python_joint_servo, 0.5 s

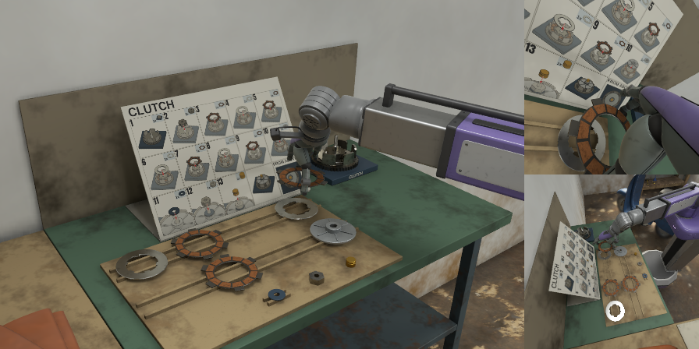R joints -29 93 128 -30 -71 53, 686 270 106, -2 -3 -100, 94 -33 -1, 93, tips 21 -18 117, 25 130 103, 5 113 119, -15 125 109, -32 110 93. Torso joints 638. Base. Camera -258 863 656, 80 -42 -44, -46 -89 1
arm.servo_j([-0.512, 1.622, 0.128, -0.515, -1.234, 0.919])
arm.gripper.move(0.093)
arm.move_thumb(0.021, -0.018, 0.117)
arm.move_index(0.025, 0.130, 0.103)
arm.move_middle(0.005, 0.113, 0.119)
arm.move_ring(-0.015, 0.125, 0.109)
arm.move_little(-0.032, 0.110, 0.093)
torso.move(0.638)
base.move(0.000, 0.000, 0.000)

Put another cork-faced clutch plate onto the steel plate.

arm.servo_j([-0.302, 1.639, 0.132, -0.429, -1.146, 0.671])
arm.move_thumb(0.020, -0.013, 0.119)
arm.move_index(0.024, 0.129, 0.104)
arm.move_middle(0.005, 0.106, 0.121)
